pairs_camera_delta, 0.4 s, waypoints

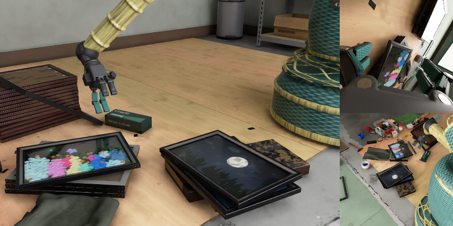R -224 -32 1242, 38 86 -33, 35 -47 -81, 112. Camera 593, 0 -93 -38

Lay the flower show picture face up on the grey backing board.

position x=-2 y=-19 z=-3 rotation rx=+2.4 ry=-0.7 rz=+0.9
